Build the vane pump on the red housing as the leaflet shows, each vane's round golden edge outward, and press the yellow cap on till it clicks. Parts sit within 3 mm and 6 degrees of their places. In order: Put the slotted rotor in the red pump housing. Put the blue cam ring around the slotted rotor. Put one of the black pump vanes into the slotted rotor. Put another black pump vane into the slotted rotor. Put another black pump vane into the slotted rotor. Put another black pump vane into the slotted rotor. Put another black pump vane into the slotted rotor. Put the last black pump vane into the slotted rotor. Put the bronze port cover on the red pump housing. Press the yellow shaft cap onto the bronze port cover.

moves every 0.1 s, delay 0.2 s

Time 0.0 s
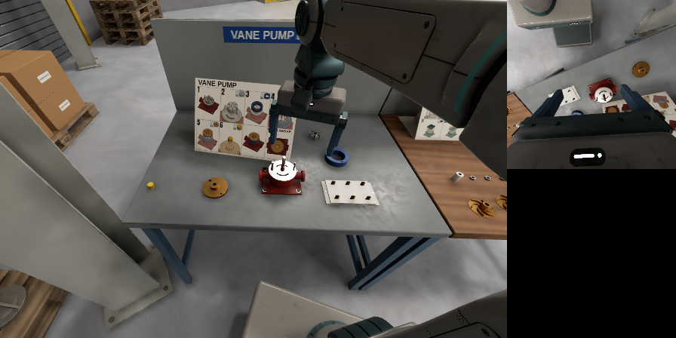C548 R525573336500600500405500532110e546516251

hold
B502500504
B508500516
B515500532
B523501548
R499500501 B528502559
B532502567
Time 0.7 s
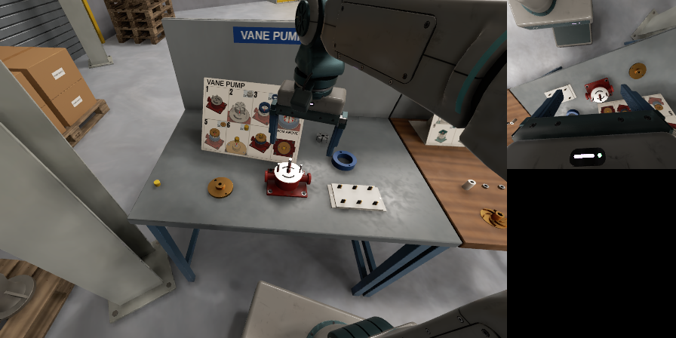C548 R525573336500600500405499532110e546516250

R499500500 B535502570
B536502571
B534502569
B530502563
B525502553
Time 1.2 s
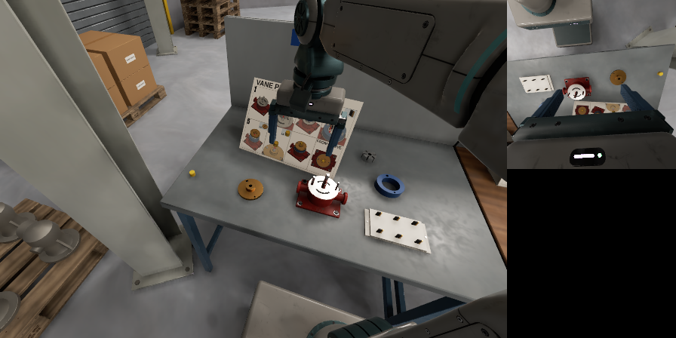C548 R525573336500600500405500532110e546516249

B520501539
B513501523
R501500500
R501500499
hold
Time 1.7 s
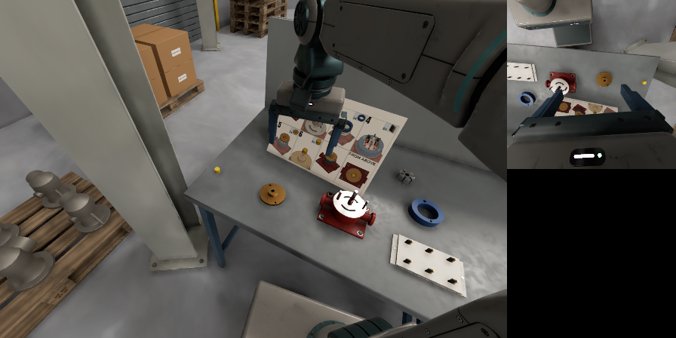C548 R525573336500600500405500532110e546516250

hold
hold
hold
R508501502500501500500
R519503504500502500497
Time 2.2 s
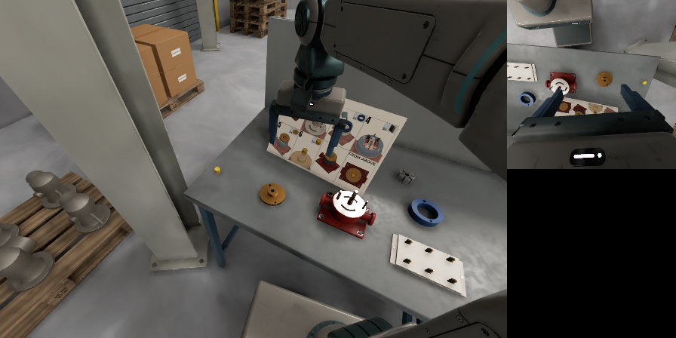C548 R525573336500600500405500532110e546516251

R535507508500503500500
R549509511500504500500
R558511514500505500500
R561511515500505500495
R561511515500505499500
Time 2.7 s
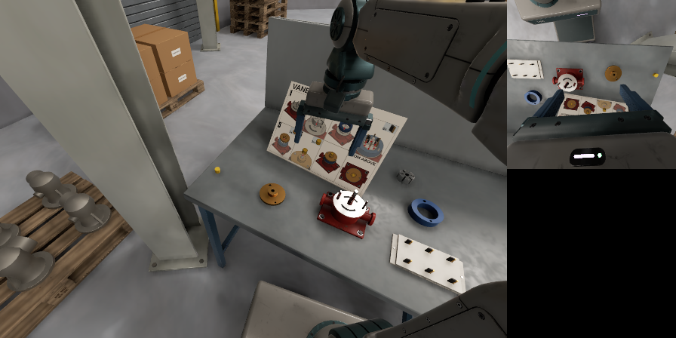C548 R542577340499600500407499537107e547516252

R561511515500505499500
R562511514500505500500
R562512514500505500495
R562512515500505499500
R561512515500506499500
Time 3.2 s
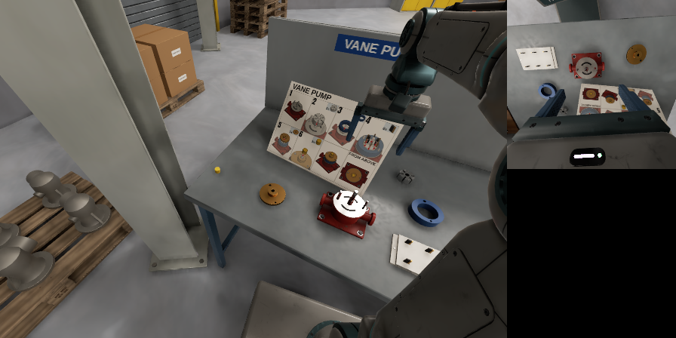C548 R575583348499600500411499545097e549517263

R561511515500506499500
R562511514500505500495
R562512514501505500500
R561512515501505499500
R561512515500505499500
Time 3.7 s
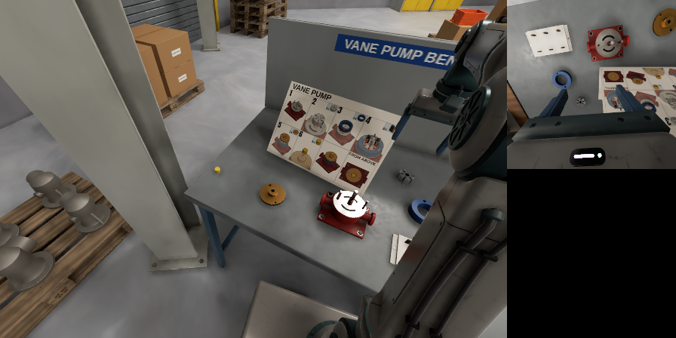C548 R608589356499600499416500554092e557523283

R560514517500505500495
R556520522501506500500
R549527528501506499500
R534535535500505499500
R520542540500505500495
